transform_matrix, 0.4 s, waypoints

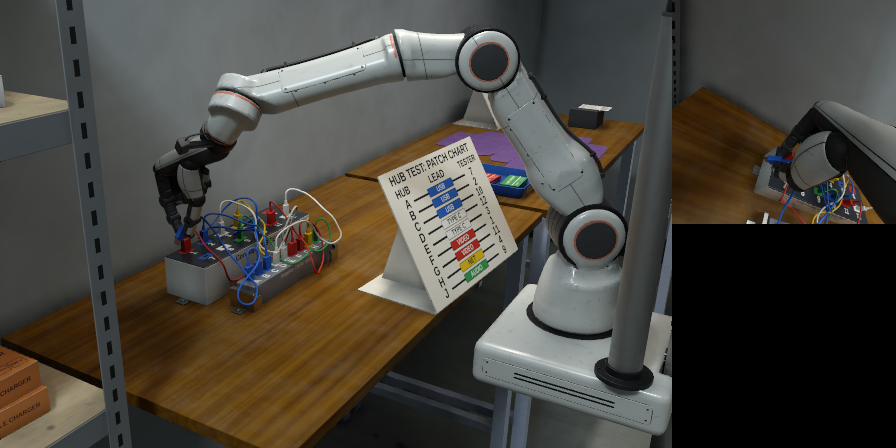R 730 306 1056, 4 -2 -100, 99 -12 4, 0, tips 22 51 176, 24 77 177, 10 64 89, -14 60 79, -31 60 72. Base. Camera -199 1270 1560, 49 -80 -36, -85 -52 1
matrix: 0.121 0.992 0.040 0.730 0.993 -0.120 -0.017 0.306 -0.012 0.041 -0.999 1.056; gripper: 0.000; thumb: 0.022 0.051 0.176; index: 0.024 0.077 0.177; middle: 0.010 0.064 0.089; ring: -0.014 0.060 0.079; little: -0.031 0.060 0.072
base: 0.000 0.000 0.000

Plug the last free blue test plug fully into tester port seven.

matrix: 0.108 0.994 0.027 0.744 0.924 -0.090 -0.371 0.260 -0.366 0.065 -0.928 1.082; thumb: 0.023 0.067 0.171; index: 0.026 0.063 0.172; middle: 0.009 0.064 0.089; ring: -0.014 0.060 0.080
